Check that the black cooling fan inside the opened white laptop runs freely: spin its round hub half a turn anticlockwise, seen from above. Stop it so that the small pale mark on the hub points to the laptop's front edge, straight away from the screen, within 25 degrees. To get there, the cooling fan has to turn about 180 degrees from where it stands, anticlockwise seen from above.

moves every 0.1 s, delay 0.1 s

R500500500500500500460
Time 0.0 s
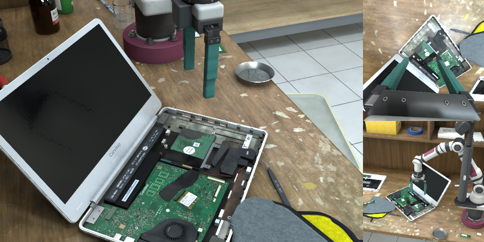C538 R504595398500600500534500406080

R498502491500500500460
R496506477499500500460
R493510463498500500460
R491513454497500500460
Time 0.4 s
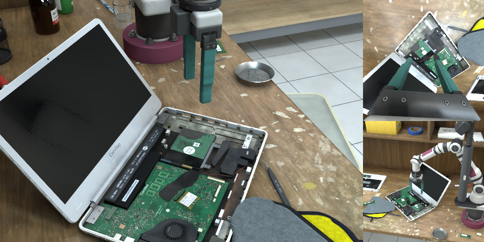C538 R503596392500600500534500406056

R490515450496500500460
R490517449496500500466
R490518449496500499500
R490520449496500499500
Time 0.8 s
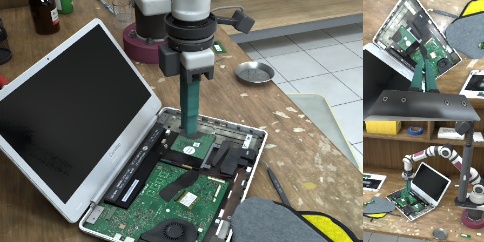C538 R499602372500600497534497406000

R490522450495500500500
R490526452495500500500
R492526460495500500500
R494523471
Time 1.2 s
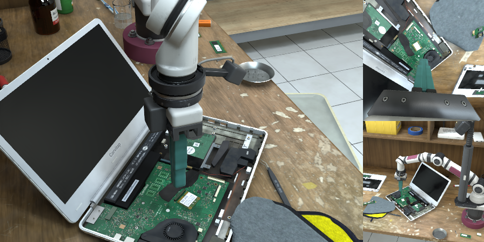C538 R495612352501600493534493406000

R497517481
R498512489
R499507495498500500500
hold
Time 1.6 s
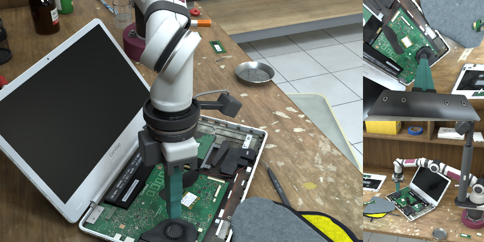C538 R494618346501600491534491406000

R500500499
hold
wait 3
R501506499
R501513499
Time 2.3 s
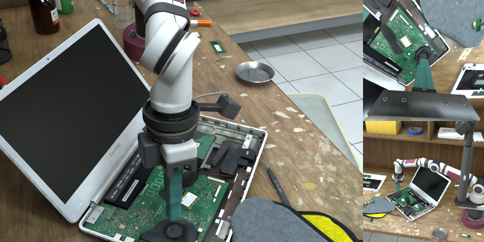C538 R494619346501599490534490406000

R501516500
R500514500
R500512500
R500508499
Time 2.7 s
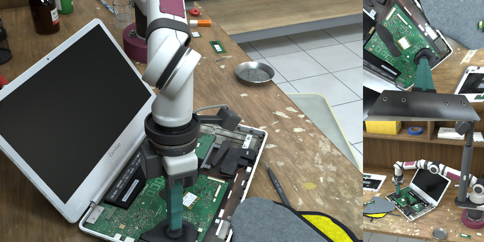C538 R495624346501599490534490406000

R500505500
R500503500
hold
hold
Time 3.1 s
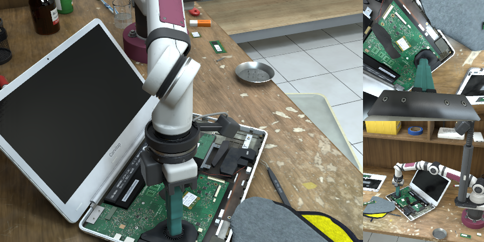C538 R495627345501599490533490406000

hold
R500501500
R500502500500498500500
R500502500500492501500
R500502500500483502500
R500502500499467503500
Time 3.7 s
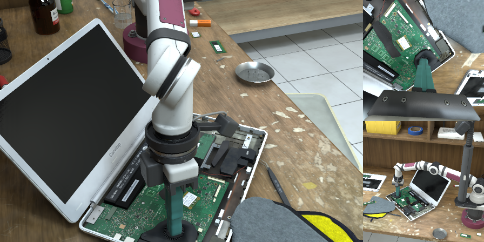C538 R495627345501599490540491409000

R500502500499452505500
R500502500499444506500
R500502499500442506500
R500501499500442506500
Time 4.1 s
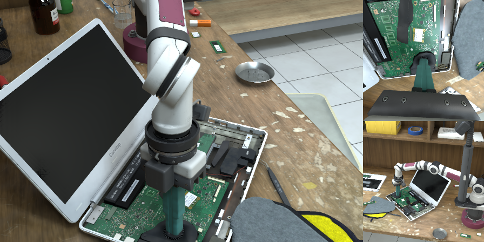C538 R495627346501599489588494454000

R500501499499442506500
R500501500499442506500
R500502500499442506500
R500502500499443506500
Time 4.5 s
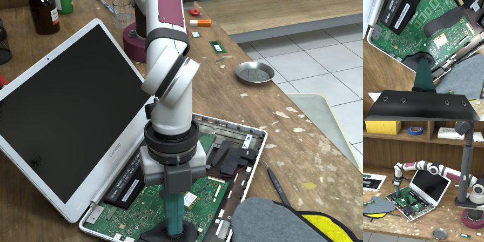C538 R494627346501599490594502534000

R500502500499443506500
R500501499499443506500
R500501499499443506500
R500502499499443506500
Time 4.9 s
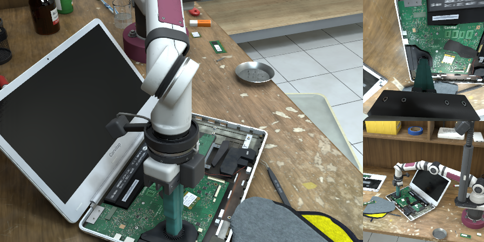C538 R494627346501599490541509591000

R500502499499444506500
R500501499499453505500
R500501499499464504500
R500501499499480502500
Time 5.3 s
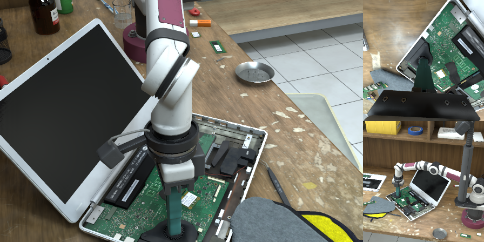C538 R494627346501600490470510595000

hold
R500501499499499500500
hold
hold
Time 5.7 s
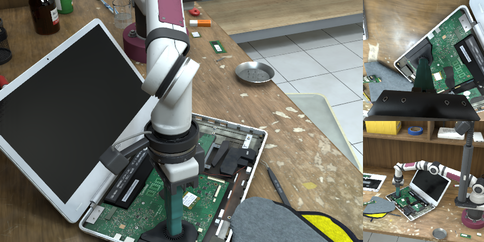C538 R494627346501599490458510590000

R500494500
R500486499500500500540
R500471501500500500540
R500460503500500500540
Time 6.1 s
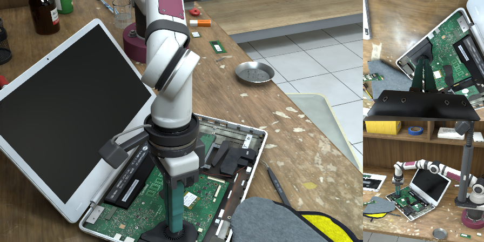C538 R494623346501599490458510590011

R500457506500500500540
R500463508501501500540
R500475507501501500533
R499486505
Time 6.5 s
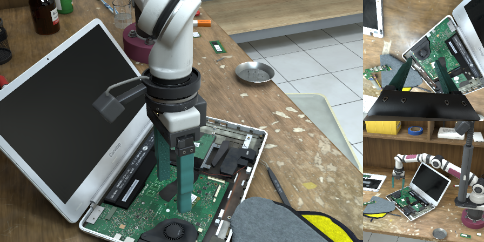C538 R494607348501599489459510590068

R499494503500500500500
hold
hold
hold
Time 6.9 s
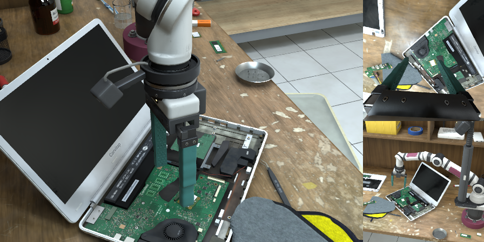C538 R494605349501599489459510591080

hold
hold
hold
hold
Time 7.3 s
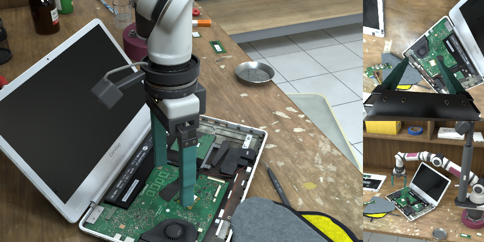C538 R494605349501599489459510591080

hold
hold
hold
hold
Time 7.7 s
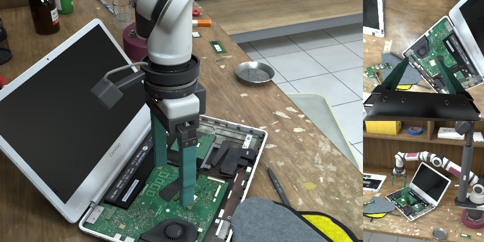C538 R494605349501599489459510591080

done
